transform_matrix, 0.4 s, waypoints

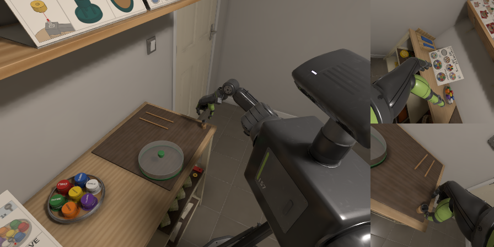R 82 -608 101, 1 0 -100, 77 -64 0, 27, tips 15 18 125, 15 76 125, 6 44 74, -10 40 66, -22 39 60. L 390 306 300, 45 -89 -9, -84 -45 30, 96, tips 15 12 123, 21 -106 124, 4 -106 125, -13 -107 122, -28 -104 102. Base. Camera 404 241 795, -19 -74 -64, -98 21 4
right matrix: 0.641 0.768 0.007 0.082 0.768 -0.641 0.000 -0.608 0.004 0.005 -1.000 0.101; gripper: 0.027; thumb: 0.015 0.018 0.125; index: 0.015 0.076 0.125; middle: 0.006 0.044 0.074; ring: -0.010 0.040 0.066; little: -0.022 0.039 0.060
left matrix: 0.309 -0.839 0.448 0.390 0.055 -0.454 -0.889 0.306 0.950 0.299 -0.094 0.300; gripper: 0.096; thumb: 0.015 0.012 0.123; index: 0.021 -0.106 0.124; middle: 0.004 -0.106 0.125; ring: -0.013 -0.107 0.122; little: -0.028 -0.104 0.102
base: 0.000 0.000 0.000

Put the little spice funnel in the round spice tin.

right matrix: 0.639 0.769 0.005 0.074 0.769 -0.639 -0.003 -0.612 0.001 0.006 -1.000 0.100; thumb: 0.014 0.018 0.124; middle: 0.007 0.043 0.074; little: -0.021 0.039 0.059
left matrix: 0.310 -0.839 0.448 0.391 0.056 -0.454 -0.889 0.305 0.949 0.301 -0.094 0.300
base: 0.000 0.000 0.001
